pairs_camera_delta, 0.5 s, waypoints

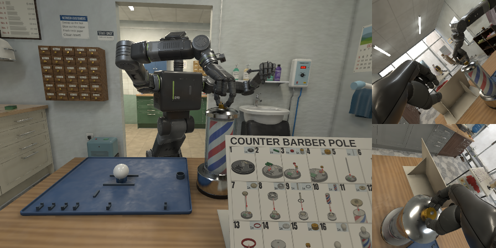R 133 -76 650, -2 98 22, 63 18 -75, 24, tips 16 27 125, 24 66 126, 6 66 125, -10 40 65, -21 39 59. L 388 -224 911, -25 83 -49, 34 55 76, 16, tips 15 -31 124, 21 -62 125, 4 -62 126, -12 -62 122, -28 -65 109. Base. Camera 397, 2 -98 -22

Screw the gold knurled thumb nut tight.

R: position x=+0 y=+1 z=+1 rotation rx=-0.6 ry=+37.1 rz=+8.2 grip=-16 thumb thumb_x=+1 thumb_y=+14 thumb_z=-4 index index_x=-1 index_y=-8 index_z=-3 middle middle_x=+0 middle_y=-6 middle_z=-3 ring ring_x=+0 ring_y=+0 ring_z=-5 little little_x=+1 little_y=+1 little_z=-4 | L: position x=+0 y=+0 z=+0 rotation rx=+0.0 ry=+0.0 rz=-0.1 index index_x=+0 index_y=-1 index_z=+0 middle middle_x=+0 middle_y=+0 middle_z=+0 ring ring_x=+0 ring_y=+0 ring_z=+0 little little_x=+0 little_y=+0 little_z=+0 | base forward=+0 left=+0 turn_left=+0.0
